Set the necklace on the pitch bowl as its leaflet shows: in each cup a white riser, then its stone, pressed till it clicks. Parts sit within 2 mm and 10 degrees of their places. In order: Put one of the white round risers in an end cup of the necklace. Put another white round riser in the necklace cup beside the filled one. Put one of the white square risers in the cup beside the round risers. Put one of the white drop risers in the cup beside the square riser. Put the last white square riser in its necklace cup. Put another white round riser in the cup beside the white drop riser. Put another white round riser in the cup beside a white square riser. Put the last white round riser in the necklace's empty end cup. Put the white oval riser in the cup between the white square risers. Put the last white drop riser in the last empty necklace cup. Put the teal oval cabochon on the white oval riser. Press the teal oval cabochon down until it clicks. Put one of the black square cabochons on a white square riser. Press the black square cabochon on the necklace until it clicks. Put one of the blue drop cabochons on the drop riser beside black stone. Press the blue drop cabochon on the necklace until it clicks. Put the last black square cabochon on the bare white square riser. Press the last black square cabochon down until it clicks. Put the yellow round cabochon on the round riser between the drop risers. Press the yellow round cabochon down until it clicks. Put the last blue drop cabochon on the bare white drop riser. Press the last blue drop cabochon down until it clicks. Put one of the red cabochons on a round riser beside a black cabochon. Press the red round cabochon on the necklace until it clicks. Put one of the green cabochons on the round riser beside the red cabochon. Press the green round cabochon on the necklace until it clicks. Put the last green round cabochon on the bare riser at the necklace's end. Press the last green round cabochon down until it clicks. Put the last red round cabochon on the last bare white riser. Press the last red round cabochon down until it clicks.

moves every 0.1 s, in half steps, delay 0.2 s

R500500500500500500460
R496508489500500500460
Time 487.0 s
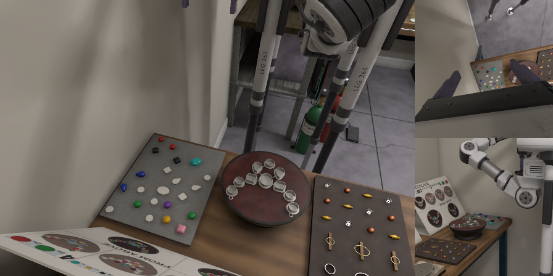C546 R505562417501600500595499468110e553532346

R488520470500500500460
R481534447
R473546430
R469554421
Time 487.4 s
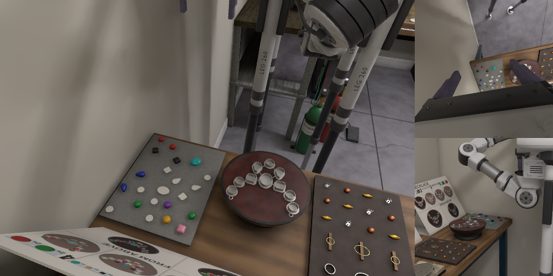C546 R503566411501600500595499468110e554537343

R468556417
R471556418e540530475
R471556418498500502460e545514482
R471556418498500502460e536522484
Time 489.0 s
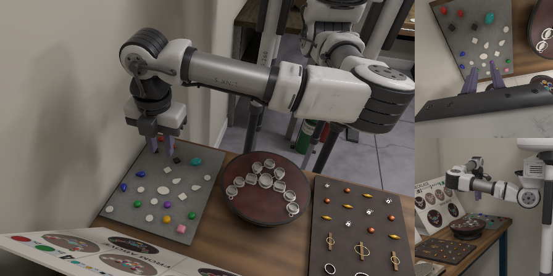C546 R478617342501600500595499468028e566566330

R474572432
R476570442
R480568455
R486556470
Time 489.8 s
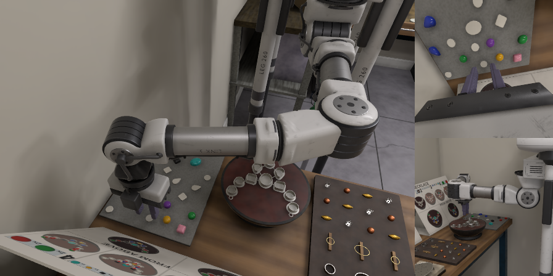C546 R471641324500600500595500468028e561578330

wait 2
R498508500
R498520502
R500526502
R500524500500502500500
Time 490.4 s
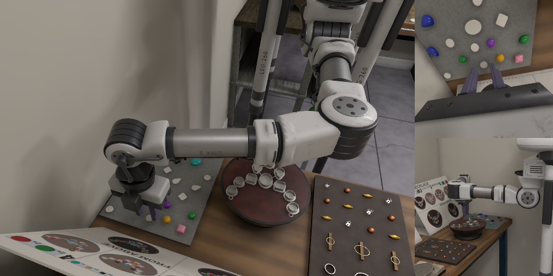C546 R471643324500600500595500468028e560579330

R500516500
R500506500
hold
R500500500500500500486
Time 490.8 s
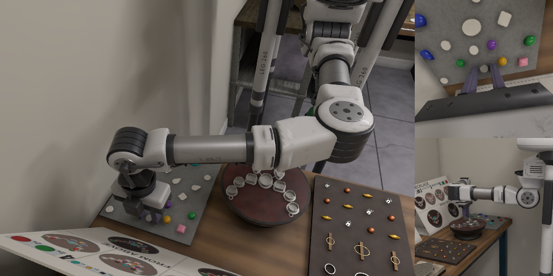C546 R471647324500600500594500467028e560581330

hold
hold
hold
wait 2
R500500500500500500497
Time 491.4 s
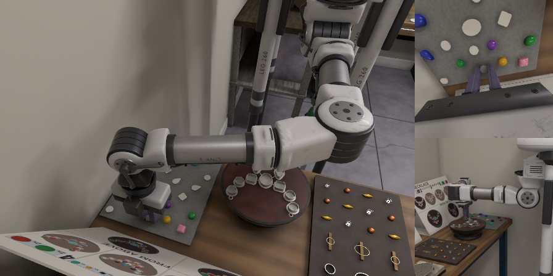C546 R471647324500600500594500467017e560581330

R500500500500500500497
R500500500500500500497
R500500500500500500497
R500500500500500500497
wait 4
R506476499500498500500
R518452498500494500500
R545436499500488500500
R571436498500484500500
R591444495500482500500
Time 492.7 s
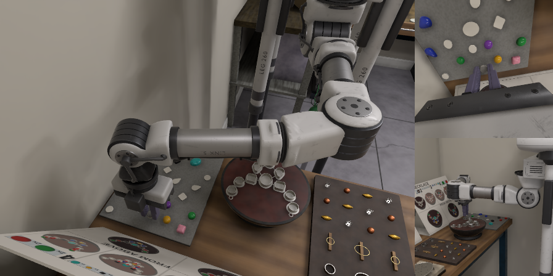C546 R475638324500600500596500471017e565576329

R601456495502480500500
R605466496502480500500e604488501
R609474496502480498500
R609480496502482498500
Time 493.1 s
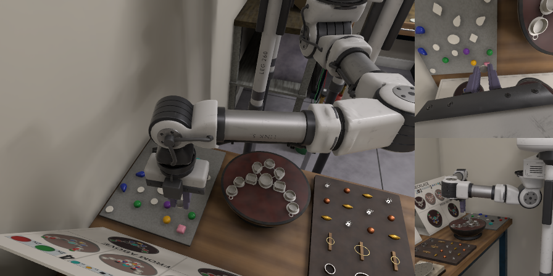C546 R496628323499600500599500485017e586571329

R611484495502482498500
R611490495500480500500
R611494495500480500500
R611498495502482500500
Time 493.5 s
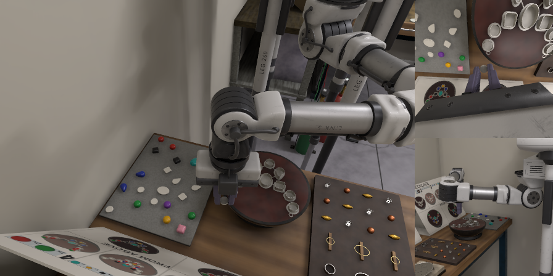C546 R519624323500600500600500499017e609569333

R609500496502482498500
R597504496500482498500
R583508497500484500500
R559512498502488500500
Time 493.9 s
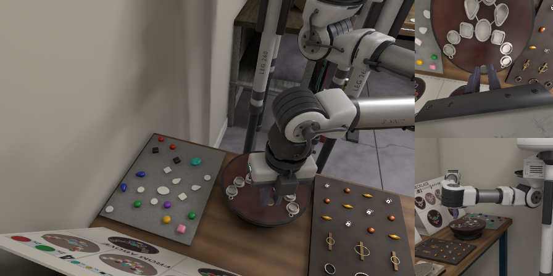C546 R542624322500600500599500513017e629569343

R534512497
R514508497500498498500
hold
hold
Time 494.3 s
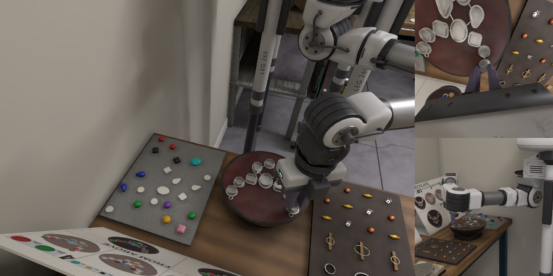C546 R550627322500600500598500518017e637571348

R500502502
R501506504500498500500
R501510504
R500512502
R500510500
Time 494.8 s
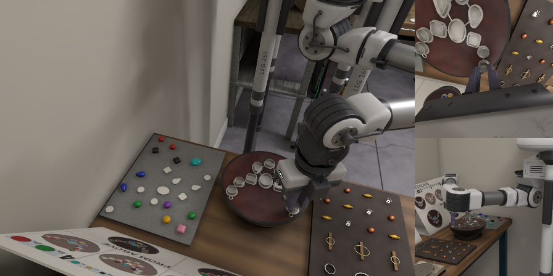C546 R551627322500600500598500519017e637571348

R498506498500500500510
R498502500500500500505
R500500500
hold
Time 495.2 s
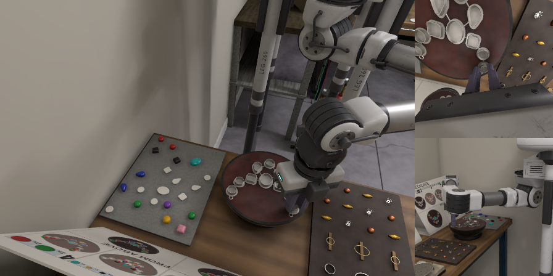C546 R550629322501600500598499519017e637572348

hold
hold
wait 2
R481488506
R457478511500500500506
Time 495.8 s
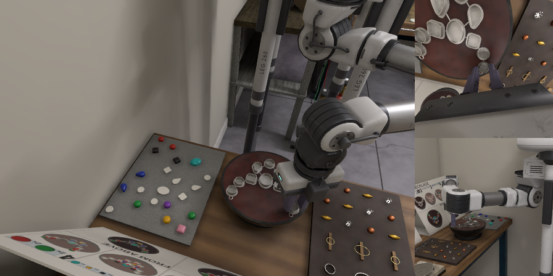C546 R550629322501600500598499519022e637572348

R428480517e443496461
R409488523e423496453
R397496527
R395498528
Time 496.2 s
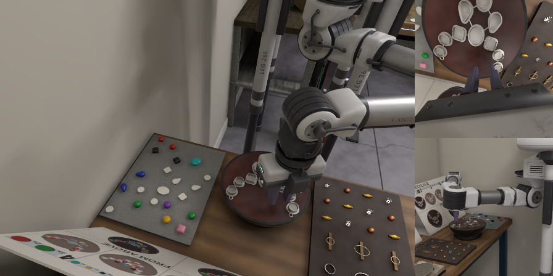C546 R537625325501600500598499519028e625570340

R397502527
R397506525
R397508525
R397510527
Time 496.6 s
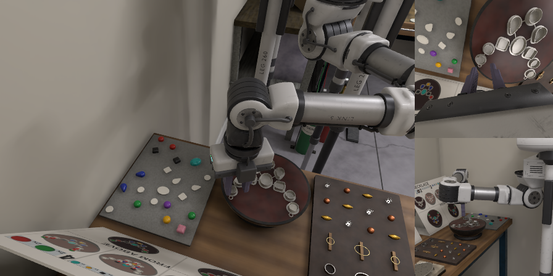C546 R515626331501600500598499519028e604568332

R399514527
R399516525500500502500
R399518525
R401524527
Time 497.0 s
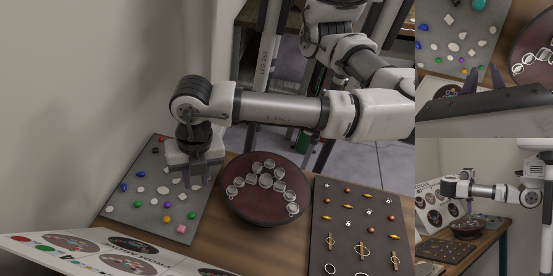C546 R493628336501600500598499519028e582569329

R401530527
R405534524
R421542521
R438544515
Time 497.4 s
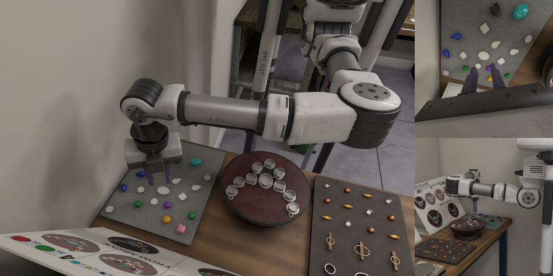C546 R470636342501600500598499519028e561572331

R463540508
R484530503
R496516501
hold
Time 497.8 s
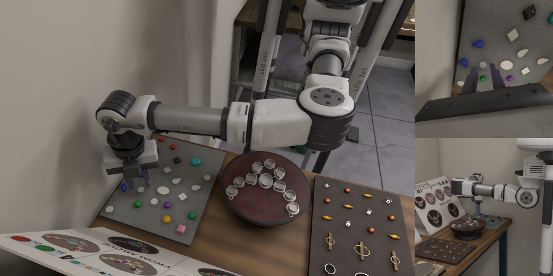C546 R463643344501600500598499519028e552577333

hold
hold
R500512500
R500522500500500500486e498518498
R500518500
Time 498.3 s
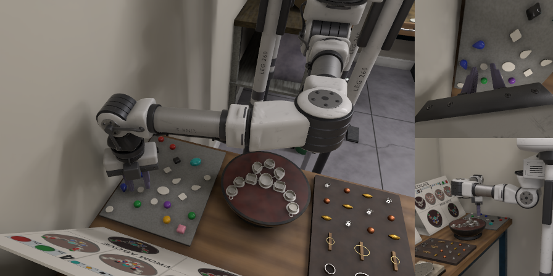C546 R463644344500600500598500519028e551577333

R500506500
hold
hold
hold
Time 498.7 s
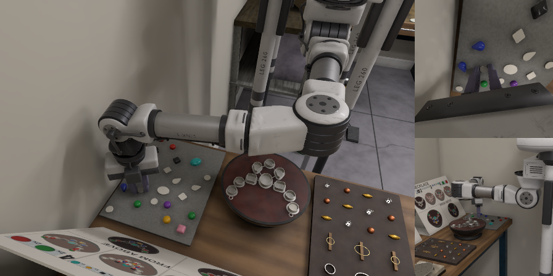C546 R463647344501600500598500519017e551579333

R500500500500500500497
R500500500500500500497
R500500500500500500497
R500500500500500500497
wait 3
R512480498500500500497
R526458497500500500497
R551446491
R577448488
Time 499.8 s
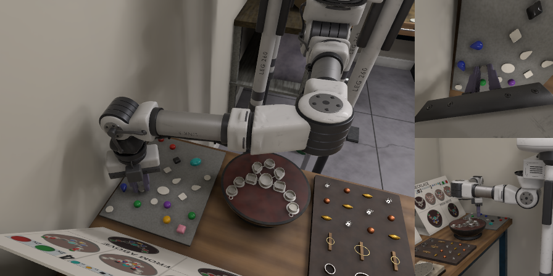C546 R465642344500600500598500519017e554577332

R592454483
R599464484
R599470484
R601474483
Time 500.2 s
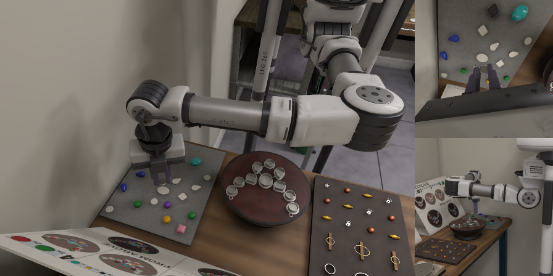C546 R483632341500600500598500519017e573571329

R603478483
R603480483
R603482483e606498517
R603486483e605500523
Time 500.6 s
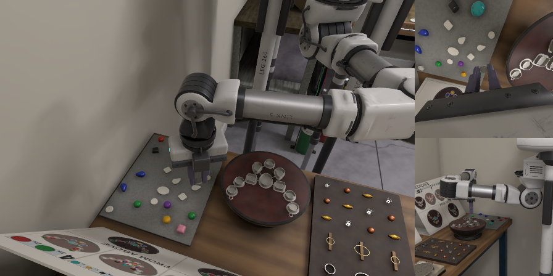C546 R505627337500600500598500519017e595568330

R605490482e602502530
R604490480
R605494482
R601498483
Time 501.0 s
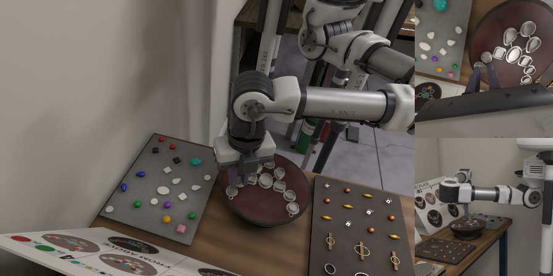C546 R527625334500600500598500519017e617569336

R591504485
R577510486
R553514491
R529516494
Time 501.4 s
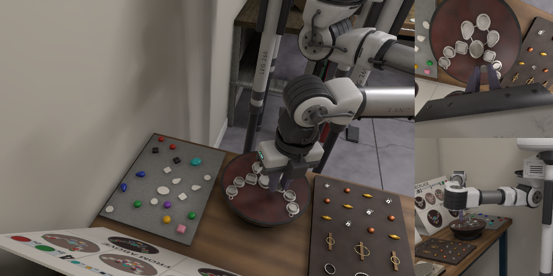C546 R547625331500600500598500519017e635570347

R512510498
hold
hold
R500506500
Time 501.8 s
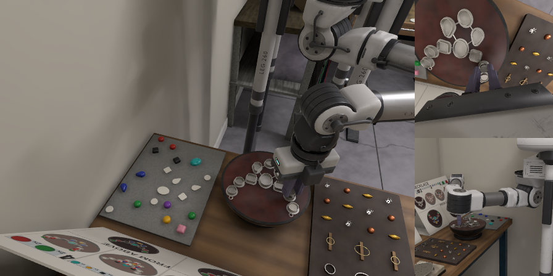C546 R550627330500600500598500519017e638571349

R500510500
R500510500
R500506500500500500510
R500502500500500500505
hold
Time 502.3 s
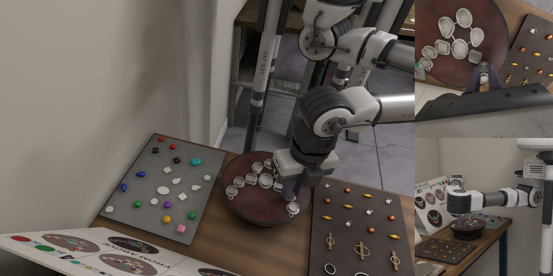C546 R551629330500600500598500519017e638572349

hold
hold
hold
hold
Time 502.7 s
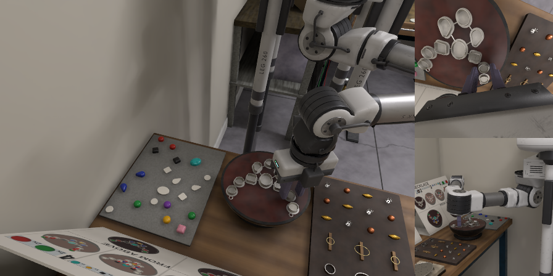C546 R551629330500600500598500519022e638572349

hold
R480490502500496500500
R457480507500494500506
R429478513500488500500
R411484514500482500500
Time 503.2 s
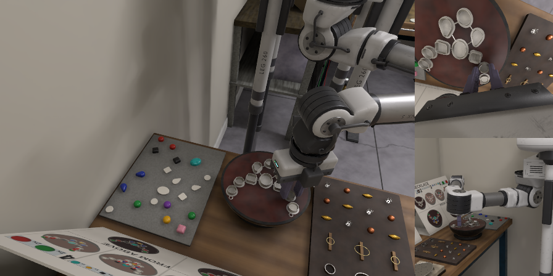C546 R548628330500600500598500521022e635571346

R401492514500480500500
R399496515500480500500
R399502517500480500500
R399508517500480502500
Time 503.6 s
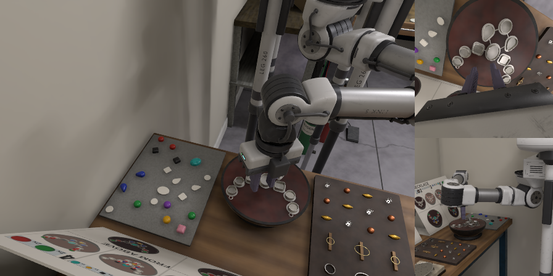C546 R529625333501600500594499533028e616567336

R399514517500480502500e403510473
R403522516500480500500
R407534515500480500500
R415544512498480502500
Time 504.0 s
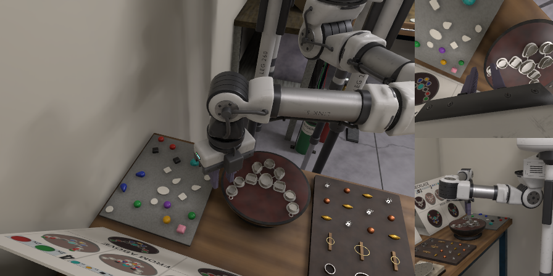C546 R507627336501600501588499547028e594568330

R435556510498482502500
R457560507500484500500
R478548503500488500500
R492532500498494502500
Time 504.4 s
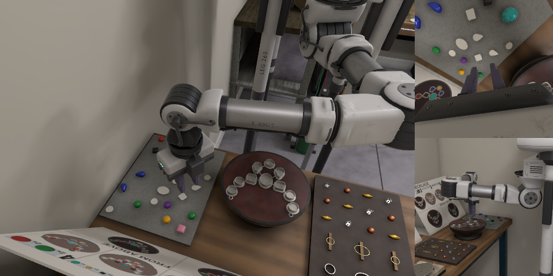C546 R490639339501600501580498560028e579573328

R498516500
hold
R500500500500500500500
hold
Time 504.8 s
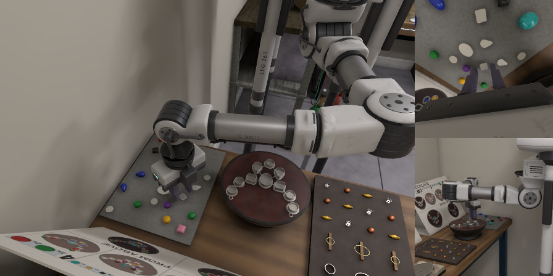C546 R489643339501600500578499562028e578575328

R500502500
R500512500500498500500
R500522500
R500516500500498500500
R500506500
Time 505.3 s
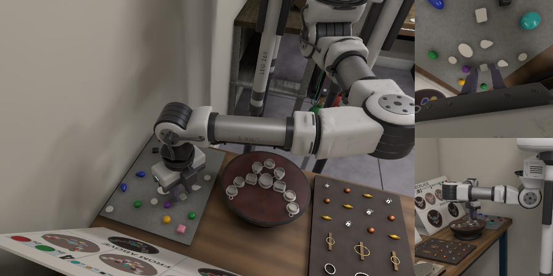C546 R489646339501600500578499563028e578576328

hold
R500500500500500500486
hold
R500502500
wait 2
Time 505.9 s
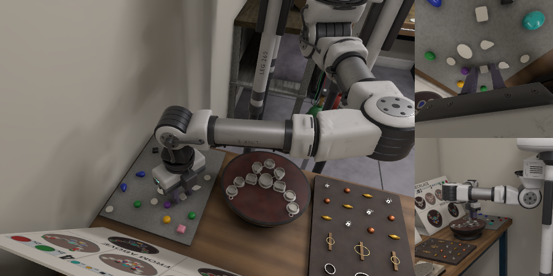C546 R489647339501600500577499564028e578577328

hold
hold
R500500500500500500497
R500500500500500500497
R500500500500500500497
R500500500500500500497
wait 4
R504478499500496500500
R512454500500492500500
R533436499500486500500
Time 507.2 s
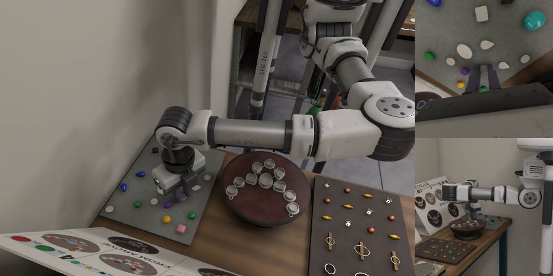C546 R489646339501600500577499564017e578576328

R553430497500480500500
R571436496500478500500
R583448495502478500500e584478511
R589462494502476498500
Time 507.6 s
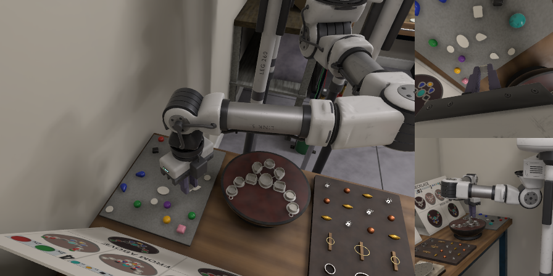C546 R498633339500600500569500572017e589568329

R593470495502476498500
R595478495500478500500
R597484494500478500500
R597492494500476498500
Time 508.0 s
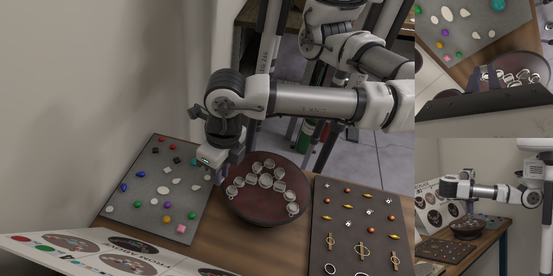C546 R517625338500600500556500583017e609565334

R597500494502476498500
R587508494502480500500
R573516495500482500500
R546520497500486500500
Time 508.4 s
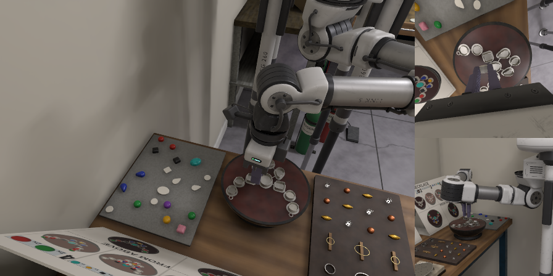C546 R539624337500600500539500592017e629564343

R522520499500492500500
R508512498
R502504500500500498500
R500500500
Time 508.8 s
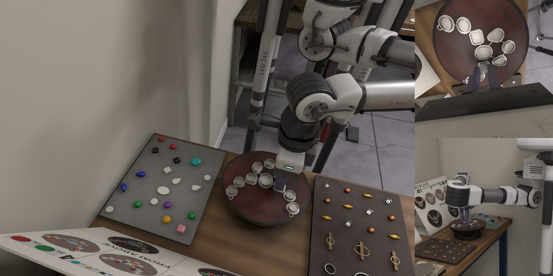C546 R546627336500600500533500594017e635566347

hold
hold
R500504500
R502510500
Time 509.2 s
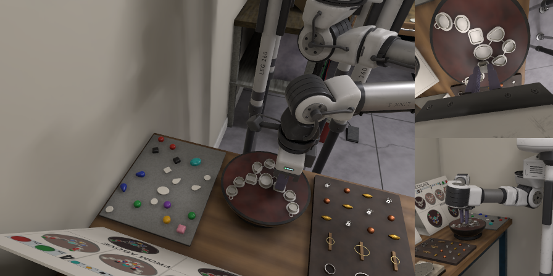C546 R546627336501600500533500594017e635566347

hold
R500504500500500500510
R498502500500500500505
hold
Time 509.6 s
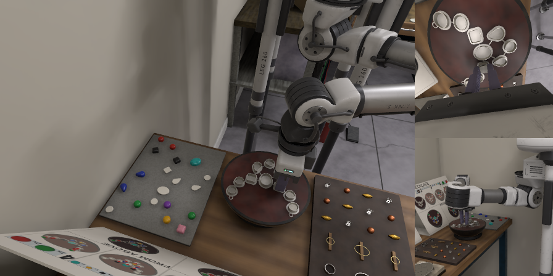C546 R546629336501600500533500594017e635567347

R500500500
hold
hold
hold
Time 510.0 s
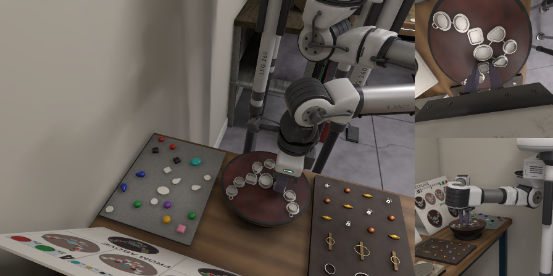C546 R546629336501600500533500594022e635567347

hold
R480490504500496500500
R459480509500492500505
R431478514500486500500
R411484516500478500500e415488452
R400492521500476500500e402494451
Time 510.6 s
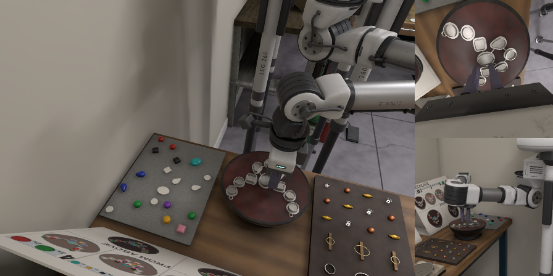C546 R535625338501600500525500597027e627564342

R400502521500476500500
R402510520500476502500
R402520518500476502500
R408534517500476502500
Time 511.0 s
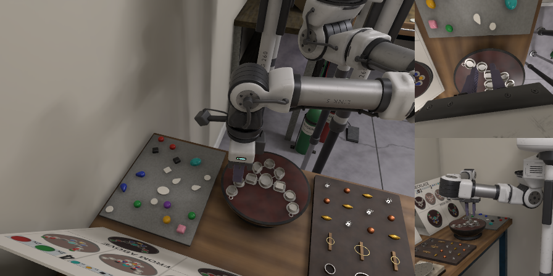C546 R517626342501600500509500600027e606563333

R418548517500476500500
R437558513500478502500
R459562509498480502500
R480550502498486502500
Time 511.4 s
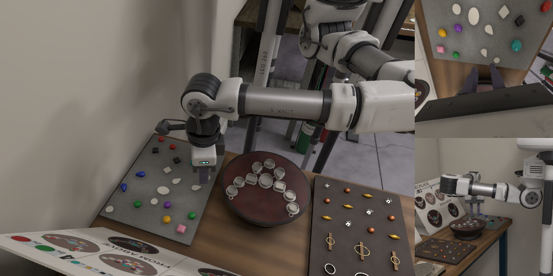C546 R499635345501600501492499600027e587566329

R494534501500492500500
R500516500
hold
hold
